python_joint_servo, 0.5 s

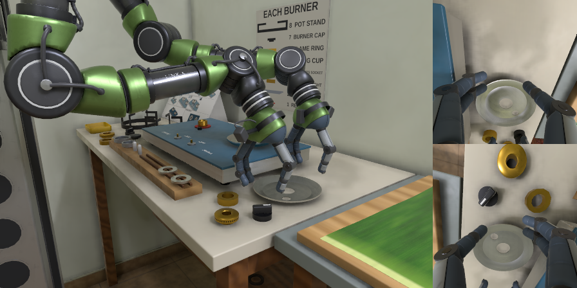R joints -7 -18 114 -37 -81 -111, 381 -252 872, -1 -1 -100, -49 87 0, 60, tips 0 -39 145, 12 38 147, -12 38 147. L joints -38 31 54 30 -57 128, 540 -196 871, 0 0 -100, 19 -98 0, 61, tips 0 40 146, 12 -38 147, -12 -38 147. Torso joints 722. Base. Camera 54 -797 1131, 37 89 -27, 92 -39 -3
right.servo_j([-0.123, -0.306, 1.988, -0.654, -1.419, -1.944])
right.gripper.move(0.060)
right.move_thumb(0.000, -0.039, 0.145)
right.move_index(0.012, 0.038, 0.147)
right.move_middle(-0.012, 0.038, 0.147)
left.servo_j([-0.661, 0.540, 0.945, 0.532, -0.987, 2.241])
left.gripper.move(0.061)
left.move_thumb(0.000, 0.040, 0.146)
left.move_index(0.012, -0.038, 0.147)
left.move_middle(-0.012, -0.038, 0.147)
torso.move(0.722)
base.move(0.000, 0.000, 0.000)

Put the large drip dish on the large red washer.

right.servo_j([-0.121, -0.302, 1.894, -0.657, -1.343, -1.887])
right.move_thumb(0.000, -0.039, 0.146)
left.servo_j([-0.660, 0.571, 0.803, 0.564, -0.894, 2.172])
left.move_index(0.012, -0.039, 0.147)
left.move_middle(-0.012, -0.037, 0.147)
